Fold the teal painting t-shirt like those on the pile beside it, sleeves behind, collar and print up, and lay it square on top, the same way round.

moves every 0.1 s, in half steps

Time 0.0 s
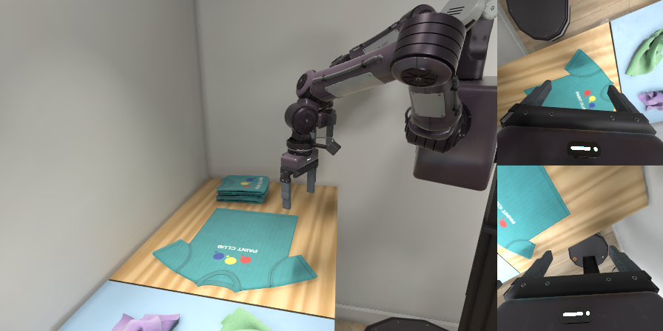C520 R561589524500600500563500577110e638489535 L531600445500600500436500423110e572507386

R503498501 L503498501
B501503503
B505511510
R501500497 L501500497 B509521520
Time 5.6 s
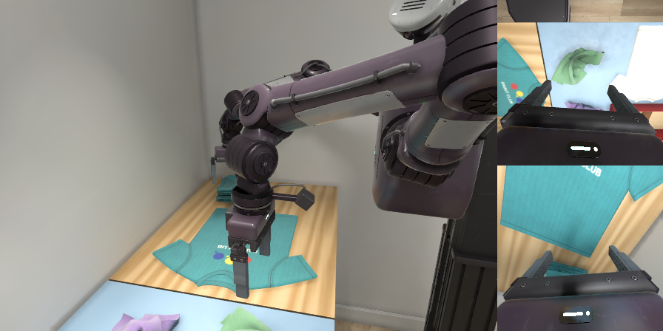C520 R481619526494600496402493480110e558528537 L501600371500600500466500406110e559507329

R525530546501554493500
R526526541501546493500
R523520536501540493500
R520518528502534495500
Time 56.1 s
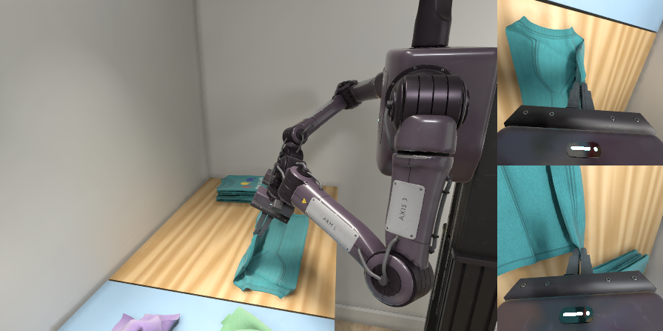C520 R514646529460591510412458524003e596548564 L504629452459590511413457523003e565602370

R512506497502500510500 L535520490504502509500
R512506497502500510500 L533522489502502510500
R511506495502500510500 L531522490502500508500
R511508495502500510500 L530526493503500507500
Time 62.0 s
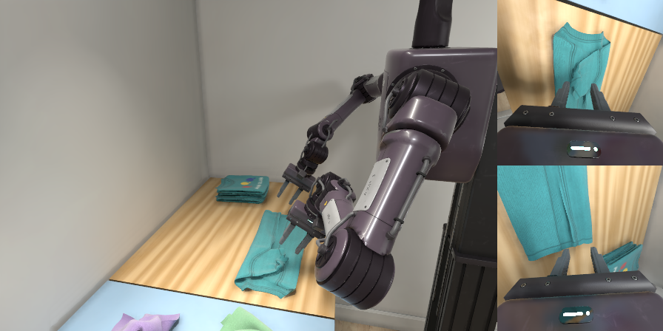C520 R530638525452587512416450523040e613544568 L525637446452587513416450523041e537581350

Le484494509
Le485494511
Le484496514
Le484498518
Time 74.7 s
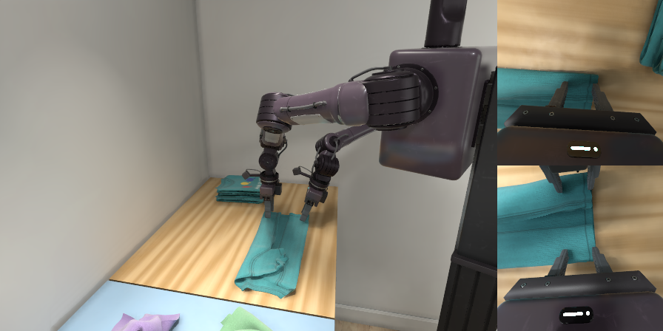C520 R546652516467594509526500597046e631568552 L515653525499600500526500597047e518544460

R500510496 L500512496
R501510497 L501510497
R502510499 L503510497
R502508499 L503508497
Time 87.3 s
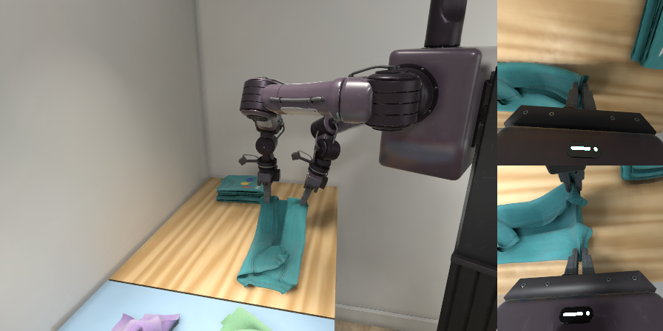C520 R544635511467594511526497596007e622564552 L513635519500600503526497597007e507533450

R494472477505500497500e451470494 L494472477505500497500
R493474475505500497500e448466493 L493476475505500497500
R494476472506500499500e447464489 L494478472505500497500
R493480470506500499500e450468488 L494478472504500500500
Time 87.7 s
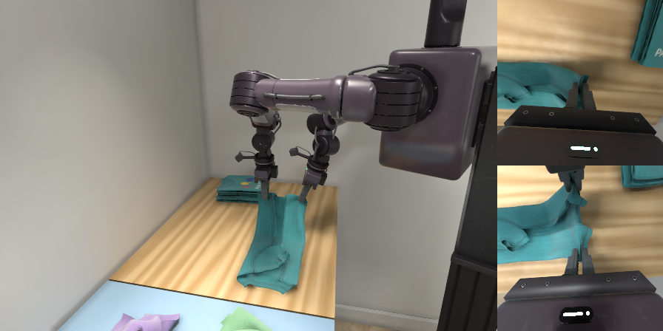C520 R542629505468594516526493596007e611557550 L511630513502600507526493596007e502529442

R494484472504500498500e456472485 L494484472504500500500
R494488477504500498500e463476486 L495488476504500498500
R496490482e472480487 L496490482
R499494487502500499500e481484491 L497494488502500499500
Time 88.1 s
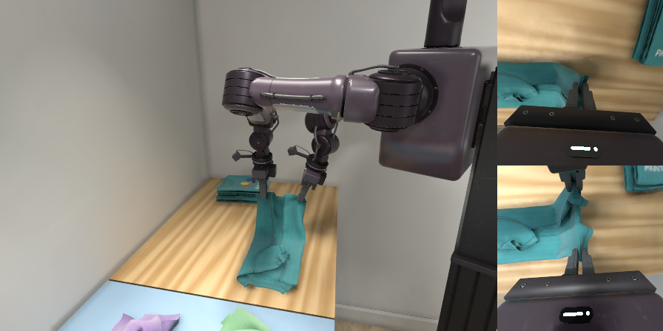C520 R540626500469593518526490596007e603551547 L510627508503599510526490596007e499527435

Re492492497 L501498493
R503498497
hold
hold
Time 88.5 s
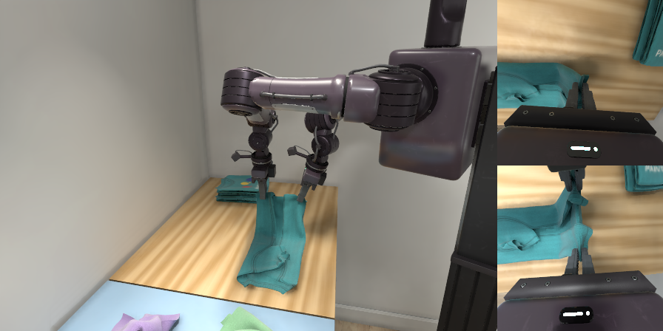C520 R540626499470593519526489596007e601550546 L510627508503599510526489596007e498527434

hold
hold
R503500501
L503498501
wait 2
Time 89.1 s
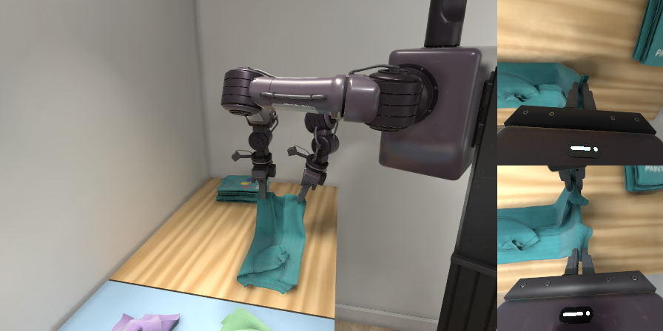C520 R540626500470593518526490596007e601550547 L510627508503599510526489596007e498527434

hold
R503498501
R503498503 L503498501 B499501500
R503498503 L504498505 B499502500
R503498505 L504498505 B498503499
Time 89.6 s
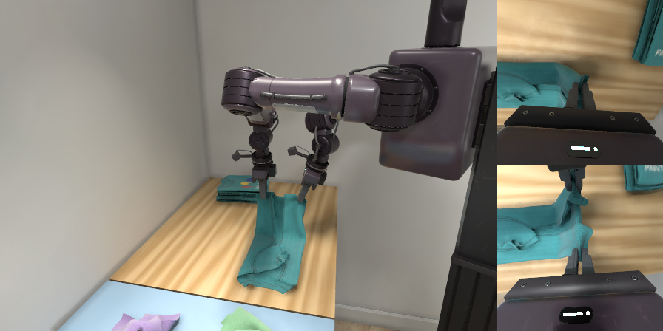C520 R540626500470593518526490596007e602550546 L510627508503599510526489596007e498527434

R502498508 L502500508 B497504499
R504498509 L502500510 B497506499
R505498511 L505498511 B496507500
R504498514 L504498514 B495507499
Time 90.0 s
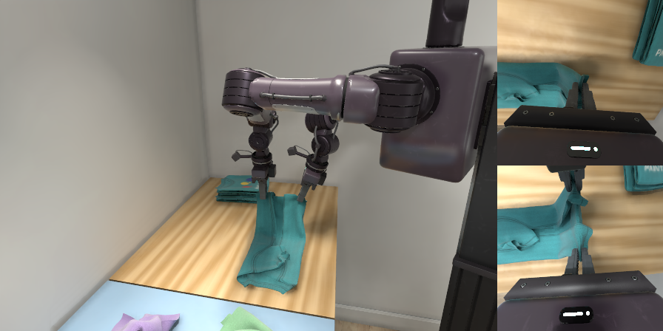C520 R540626500470593519526490596007e603550545 L510627508503599510526489596007e499527434

R505498515500498500500 L503498516 B495508499
R506498517 L506496517 B495509499
R503500521 L505498520 B494510499
R504498522 L505498520 B493510498
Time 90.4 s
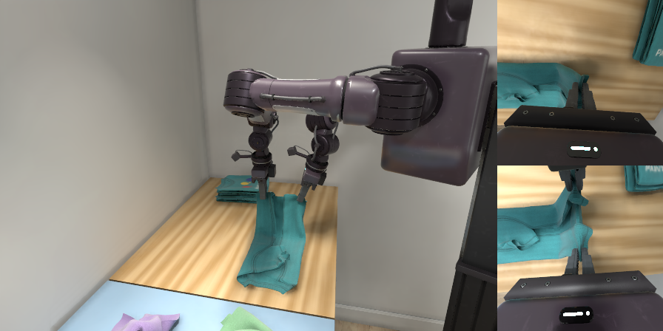C520 R540626500470594518526490596007e607550543 L510627508503599510526490596007e500528433

R506498523 L506498522501498502500 B493511498
R506498523 L506498523 B493512499
R505498524 L505498524 B493513499
R503498525 L503498525 B492513498
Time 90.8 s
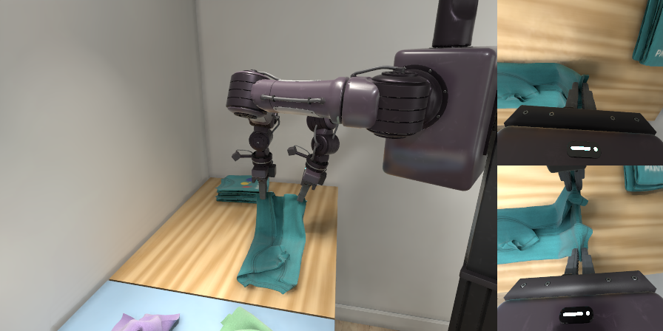C520 R540626500470593518526490596007e610549540 L509627508502599510526490596007e501528433

R504500527500498500500 L505500526 B492513498
R506500528 L507498525 B491513498
R508498527 L505498526 B491514498
R506498528 L505498526500498500500 B491514498
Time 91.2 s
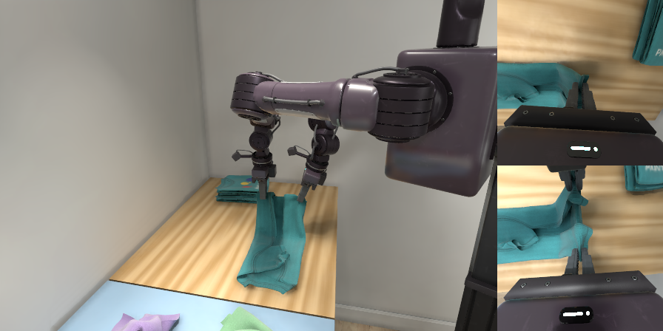C520 R540626500470594518526490596007e615548536 L510627508502599510526490596007e504529432

R504498529 L505498526 B492514498
R504498529 L504498527 B492514498
R504498529e520490510 L504498527 B491514498
R505498526500498500500e517488508 L505498526 B491514498
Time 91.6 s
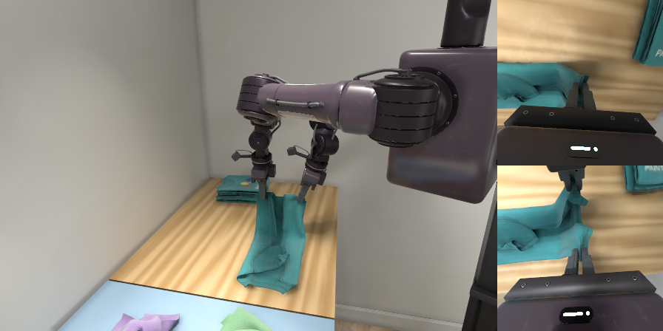C520 R540626500470594518526490596007e619547530 L510627508503599510526490596007e507530431

R507498525 L506498523 B492513498
R505498526 L506498523502498499500 B492513498
R504500527 L505500524 B492513499
R505500524 L504500522 B493512499
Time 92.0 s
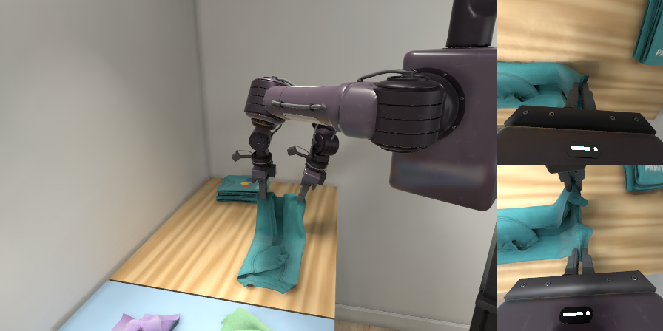C520 R540626500470594518526490596007e623545525 L510627508503599510526490596007e511532430

R505498520 L503498521 B493512498
R505498520501498502500 L505496520 B493511498
R505498520 L506496517 B493510499
R504498518 L505498515 B494509499
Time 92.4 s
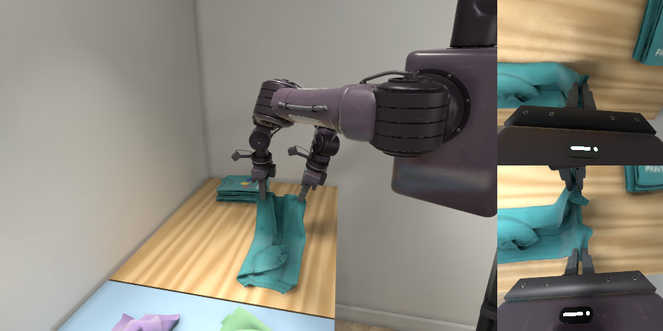C520 R540626500469593518526490596007e626545520 L510627508503599510526489596007e517533430

R503498516 L504500514501498502500 B495509499
R502498514 L501500513 B495508499
R501498513 L500498509 B496507499
R502498510 L503496507 B496506499
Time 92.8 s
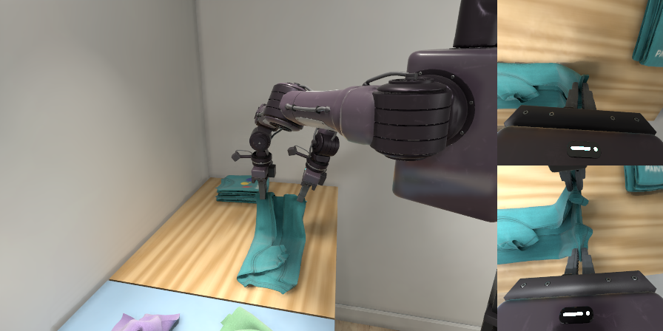C520 R540626500469593518526490596007e628545517 L509627508502599510526490596007e522535430

R502498508 L504498505 B497505499
R502498504 L504498500 B498504499
R501498502 L502498499 B498503500
hold
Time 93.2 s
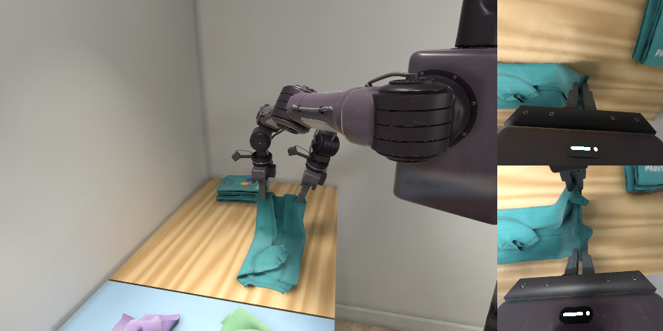C520 R540626499469593518526490596007e629544514 L509627508502599510526490596007e527537430

R500498500
hold
hold
R500498496
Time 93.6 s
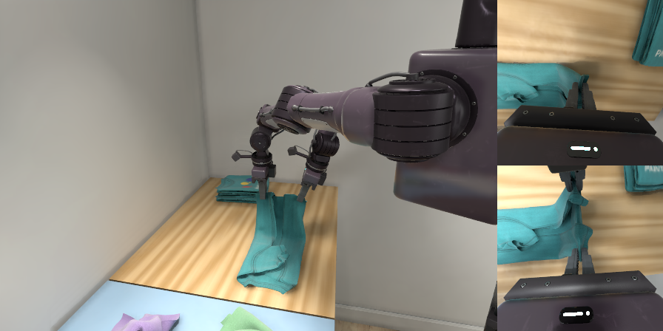C520 R540626500469593518526490596007e629544514 L510627508502599510526490596007e527537430

L501496493
hold
hold
hold
hold
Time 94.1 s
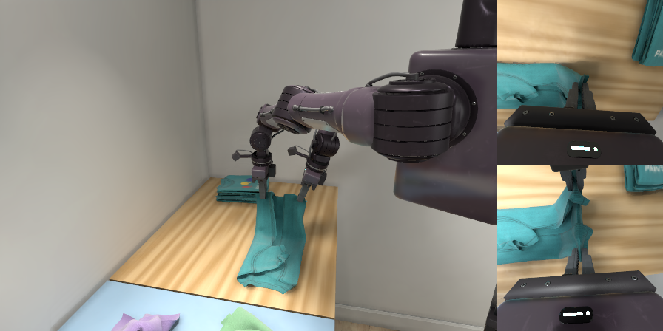C520 R540626500469593518526490596007e629544514 L509627508502599510526489596007e527537430

R499496494 L501494488
R498492490 L500492485
R498488486 L497490479
R498486481 L498486477
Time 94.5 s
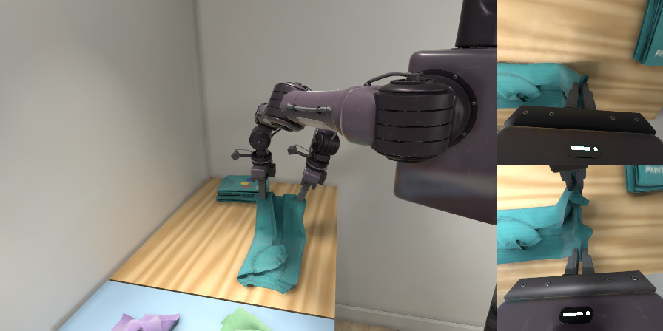C520 R540625498469593518526490596007e628544514 L509626506502599510526489596007e523535428

R496484478502500499500 L496482473502500499500
R495482476 L497482470
R493482470502500499500 L495482465502500499500
R495482465 L496482462
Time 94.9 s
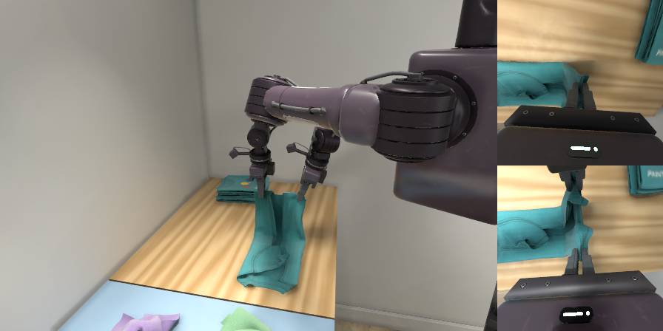C520 R538621492469593519526489596007e624543514 L508622500502599512526488596007e512531422

R493484461504500498500 L494484459502500499500
R492486459e460484494 L494486459504500498500
R493488455504500500500e455472492 L493486457504500498500
R493488455e453470489 L493488455504500498500
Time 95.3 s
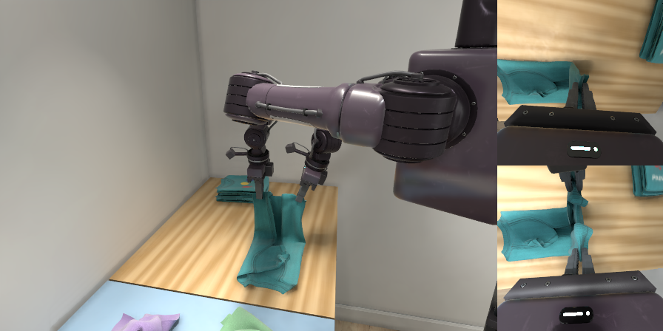C520 R537619483470593522526486596007e616540513 L506619492503599514526486596007e501528412

R493492455504500498500e451470489 L493492455
R493494457e451468485 L493496455502500499500
R492498458502500499500e452470482 L492498458504500498500
R492502458502500499500e452474476 L492500458
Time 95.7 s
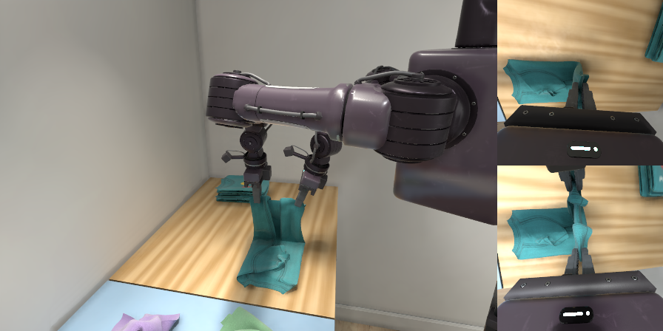C520 R535618475470593523526485595007e605533509 L504618483504599516526483595007e494527402

R493504455504500498500e446478474 L493504457502500499500
R493504455e449478471 L493506457502500499500
R492506459502500499500e454480471 L493508457502500499500
R493508461504500500500e454490468 L492508459504500498500
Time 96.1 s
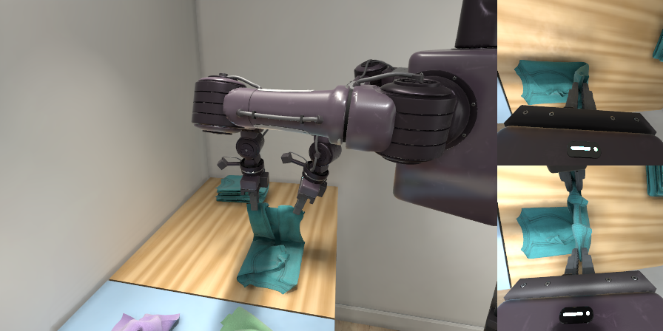C520 R532620465471592525526482595007e594528503 L502620473504598518526481595007e489527392

R493512461504500500500e454502468 L493512461504500498500
R493514461504500498500e455500464 L491514462504500500500
R493516461506500499500e452488454 L493518461506500499500
R492520464508500498500 L494520463507500497500
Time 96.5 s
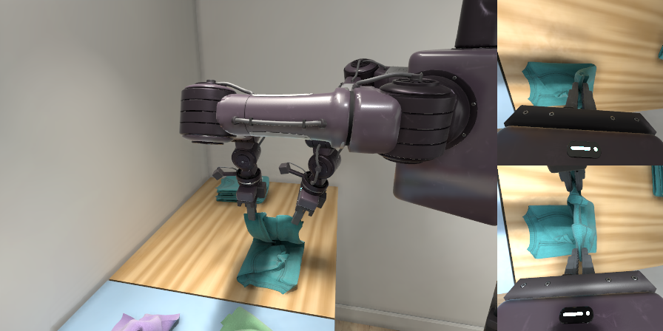C520 R530623458472591529526478594007e583526494 L500623466505598522525478594007e485529382

R493522466508500498500 L492522464508500498500
R496524467506500499500 L493524466506500499500
R495526469504500500500 L495526469506500499500
R496528471504500498500 L496528473505500497500
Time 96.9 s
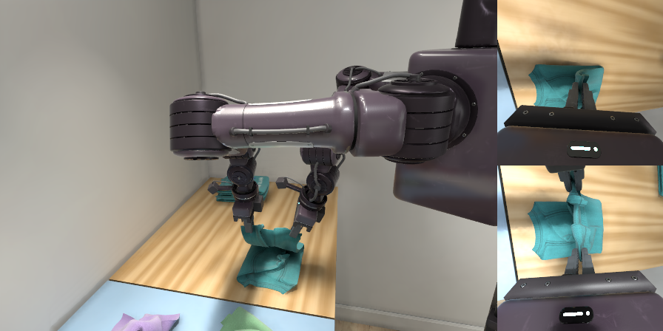C520 R528629449473590534526473593006e575531484 L498630458507596527525472593007e483532372

R496528473504500498500 L496530473504500498500
R496530473504500500500 L496530473504500500500
R497532475504500500500 L497532475504500500500
R497534475 L497534475
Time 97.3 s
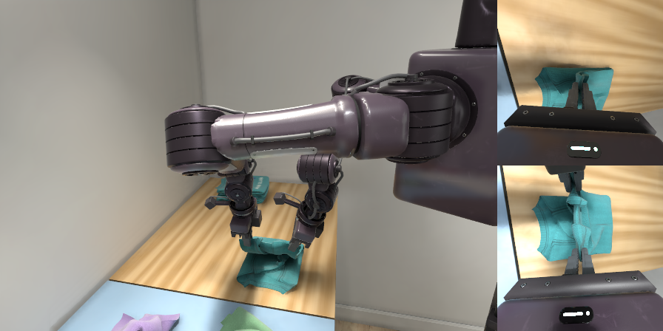C520 R527636444474589537525470592006e571537476 L496636452507595530525469592007e482536366

R499534478 L497532479
R499532483 L497532484502500499500
R499528487 L499528487
R499526489e502532490 L499526489
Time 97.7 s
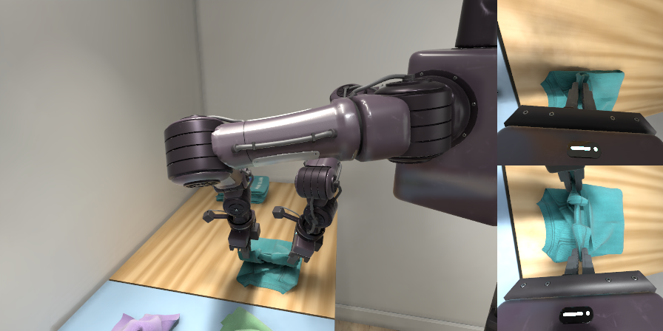C520 R526644440474589537525470592006e569542471 L495644448508595531525468592007e483539363

R500522491e506538495 L500522491
R501518493e507534497 L501518493
R503512497e505524497 L502512495
R504508498e505516502 L501508497
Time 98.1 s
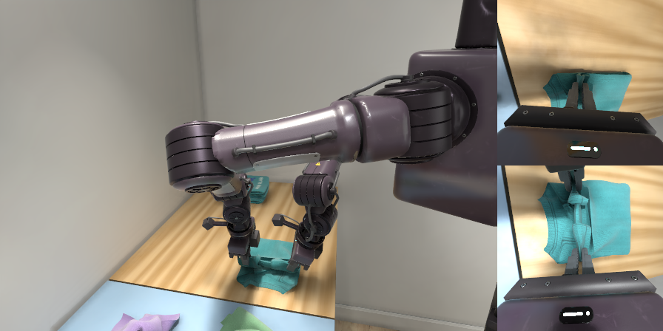C520 R525648439474589537525470592006e570549471 L495648447508595530525469592007e483541363

R502504499e504512498
hold
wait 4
L504498500
hold
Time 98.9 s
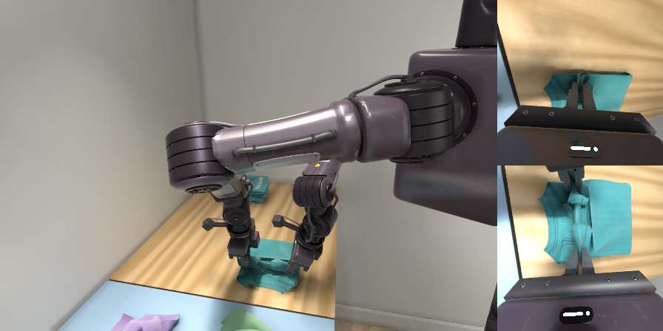C520 R525648438474589537525470592006e571550471 L495649447508595531525468592007e483541363

R502498499502500499500
hold
hold
hold
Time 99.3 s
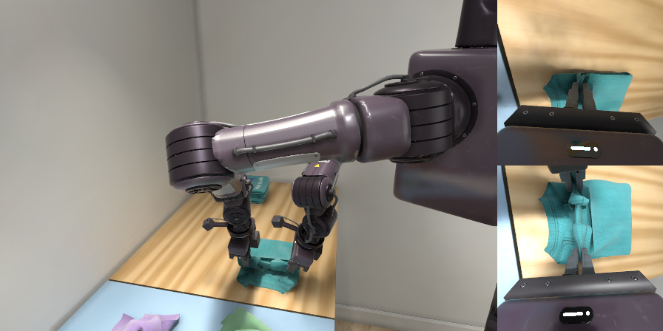C520 R525648438474589537525469592006e571550470 L495649447508595531525468592007e483541363

R503498501498500501508 L503496501498500501507
R503496501496500502518 L503496501495500503517
R503496501493500503500 L503496501493500503500
R503496501490500502530 L502496499492500502529
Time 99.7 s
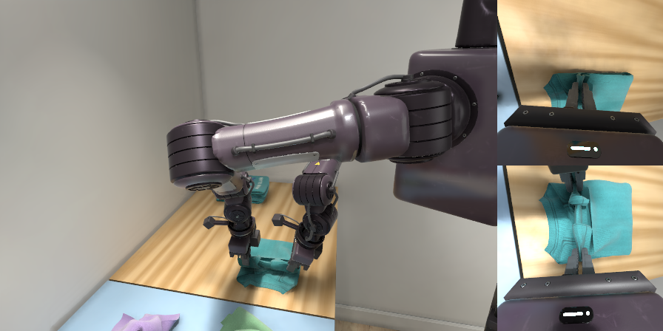C520 R525648438474590535525471592006e572550473 L495649447507596528525471592007e483541365

R503496501492500502500 L503494501492500502500
R504496498492500502533 L502494499493500503527
R504498498490500502500 L502496499491500504500
R502498499491500504515 L502498499490500502510
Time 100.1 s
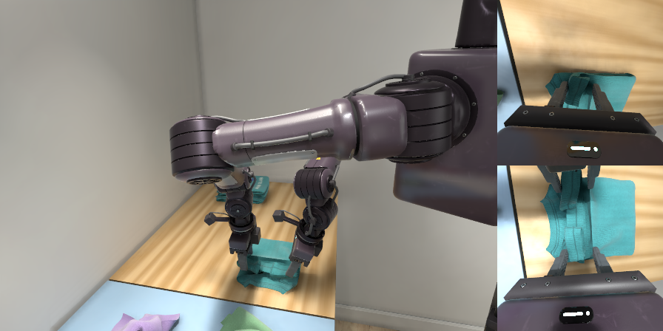C520 R525648438472592529526478594048e574549477 L495648447505597522525477594049e483540369

R503498501493500503500 L503498501490500502500
R502498499492500502500e517510523 L503498501492500502500
R503498501492500502500e520514524 L502498499495500503500
R504500500495500503500e516514517 L504500498495500503500
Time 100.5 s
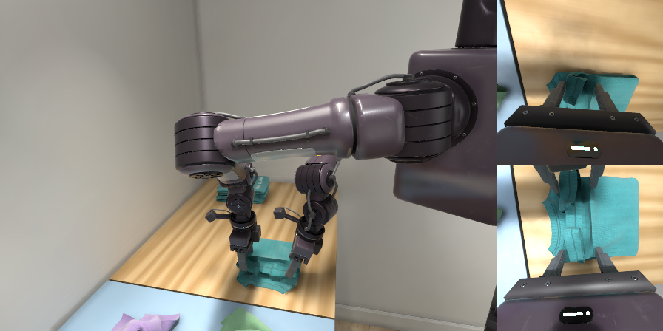C520 R525647439471593523526485595059e577551482 L495648447503599515526484595059e484540373

Re509508509
L502498499
hold
hold
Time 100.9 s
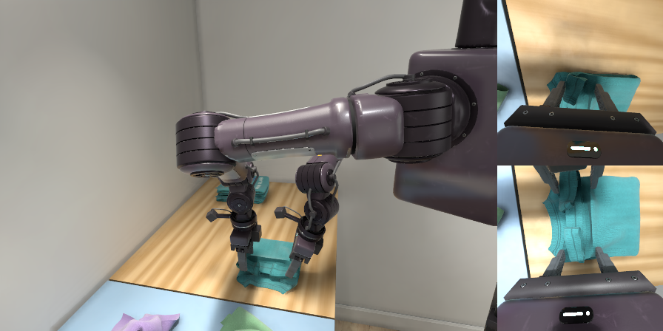C520 R525648438470593522526486595059e578552483 L495648447503599514526486596059e484540374

R501500497498500501500 L503498497498500501500
R500500496496500502500 L502500495
R498500492494500501500 L502502490496500502500
R496502486494500501500 L500502487492500502500
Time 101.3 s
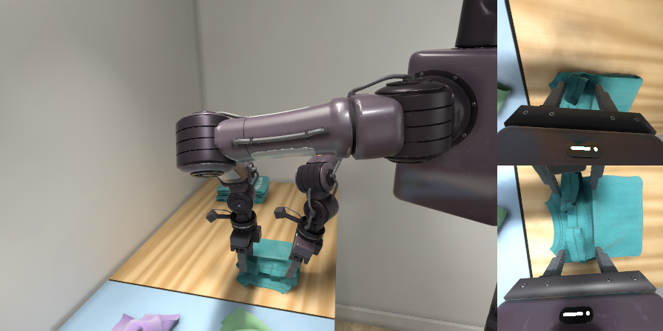C520 R525648437469593519526489596059e579552484 L495648445502599512526488596059e484540375

R496502486495500503500 L500500485492500502500
R497502484495500503500 L500500485495500503500
R497500484495500503500 L499502483495500503500
R497500484495500503500 L499502483
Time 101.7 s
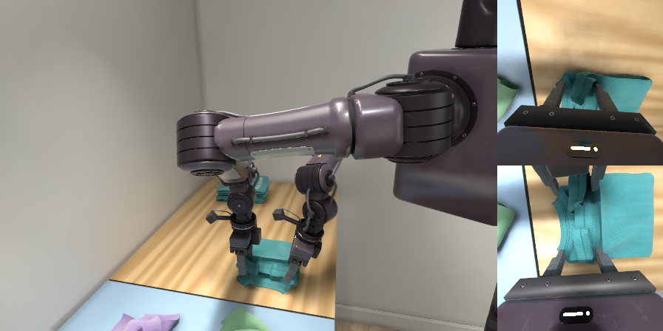C520 R523649434468594515527493596059e579553483 L494649442501600507526493596059e484540375

R497500484 L499500483496500500500
R497500484496500500500 L499500483496500500500
R497500484 L499500483496500502500
R500500485496500502500 L499500483496500502500
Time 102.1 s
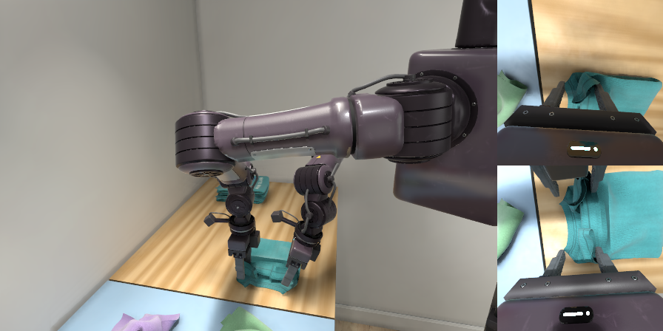C520 R522649430468594513527496596059e579554482 L493649438501600504526496596059e484539374

R500500485 L500500485496500502500
R500500485496500502500 L500500485496500502500
R497500484 L499500483496500502500
R497500484496500502500 L497500484
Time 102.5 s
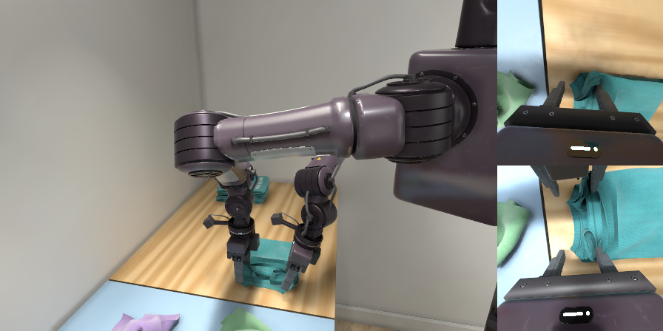C520 R521649427467594510527499596059e578555480 L492650435500600501526499597059e483539373

R499500483 L497500484498500501500e499494498
R500500485e500512491 L499500483
R499500483e502518490 L499498483
R499500483e501518488 L499498483
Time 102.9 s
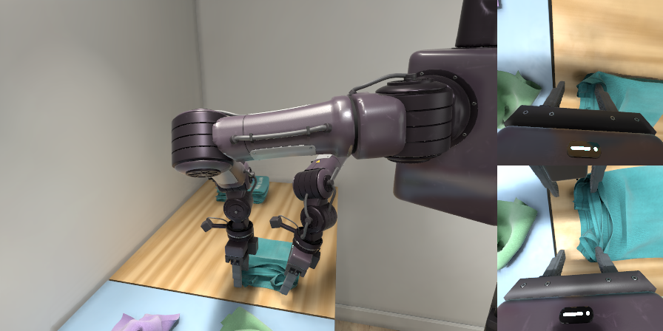C520 R520650423467594509527500596059e578558478 L491650431499600501526500597059e483538370

R499500483e501518488 L500498485
R498498486e501516488 L498498486
R500494485e502516490 L498494486
R499488487e501512493 L499488487
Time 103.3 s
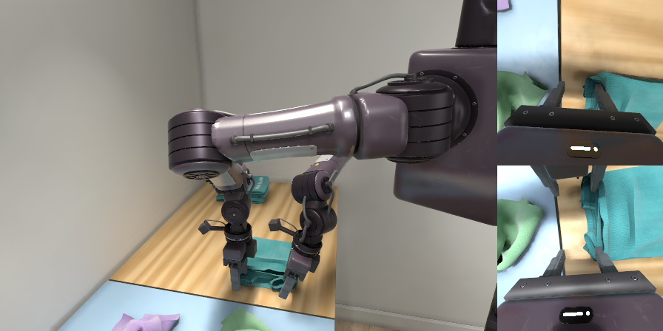C520 R519649420467594509527500596059e578562476 L490650428499600501526499597059e483537367

R500482491 L499482489
R501476493 L501476493
R501472497 L503472497
R503472501 L503472501
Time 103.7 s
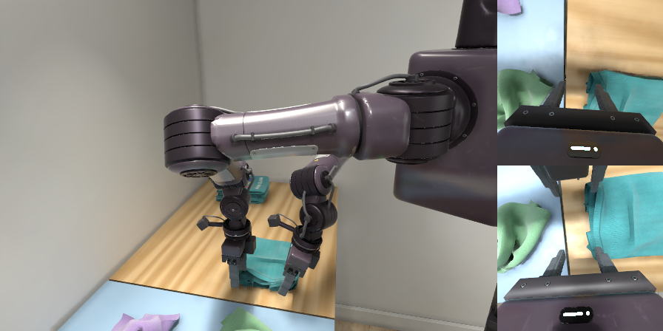C520 R519645418466594509527500596059e578561475 L490645426499600501526499597059e482535364

R504474505 L503474503
R504476505 L504476505
R503480505 L504480505
R504486505 L503486503
